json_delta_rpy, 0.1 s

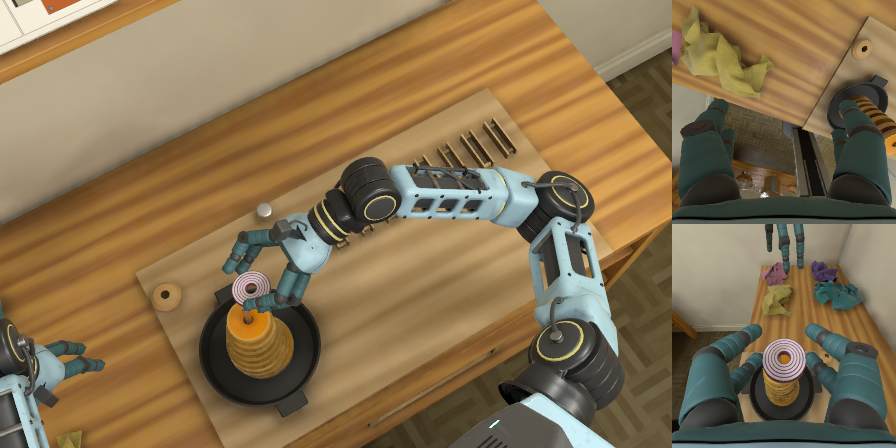R 486 -74 311, 33 82 -46, 93 -37 0, 44, tips 19 -30 131, 19 30 131, -19 32 131, -19 -32 131. L 597 204 293, 0 0 -100, 0 -100 0, 112, tips 19 66 131, 19 -66 131, -19 -66 131, -19 66 131. Base. Camera 145 127 1408, 25 -29 -92, -78 -62 -2

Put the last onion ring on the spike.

{"right": {"position": {"x": -0.5, "y": 1.3, "z": -0.8}, "grip": 0.40, "ring": {"ring_x": 0.0, "ring_y": 1.0, "ring_z": 0.0}}}
